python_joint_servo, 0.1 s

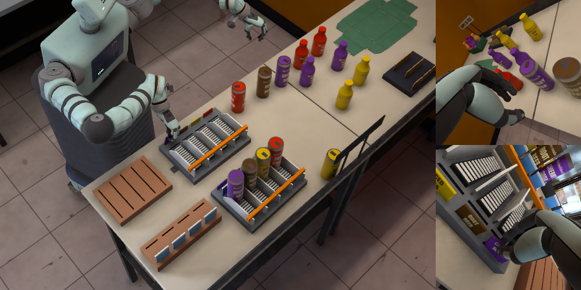R joints 107 49 -89 124 107 -120 153, 457 -107 57, -10 -17 -98, 95 -30 -4, 0, tips 13 35 104, 18 47 105, 4 46 104. L joints 119 88 -92 108 107 -100 110, 551 342 213, 0 0 -100, -83 -56 0, 23, tips 13 -22 104, 20 -57 105, 5 -57 105. Torso joints 178. Base. Camera 1129 -915 1511, -29 49 -82, 86 51 0
right.servo_j([1.864, 0.858, -1.550, 2.164, 1.872, -2.096, 2.667])
right.gripper.move(0.000)
right.move_thumb(0.013, 0.035, 0.104)
right.move_index(0.018, 0.047, 0.105)
right.move_middle(0.004, 0.046, 0.104)
left.servo_j([2.085, 1.529, -1.599, 1.884, 1.873, -1.750, 1.927])
left.gripper.move(0.023)
left.move_thumb(0.013, -0.022, 0.104)
left.move_index(0.020, -0.057, 0.105)
left.move_middle(0.005, -0.057, 0.105)
torso.move(0.178)
base.move(0.000, 0.000, 0.000)

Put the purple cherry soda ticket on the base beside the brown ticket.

right.servo_j([1.882, 0.866, -1.544, 2.162, 1.893, -2.098, 2.657])
right.move_thumb(0.014, 0.048, 0.098)
right.move_index(0.017, 0.041, 0.103)
right.move_middle(0.004, 0.040, 0.101)
left.move_thumb(0.012, -0.021, 0.104)
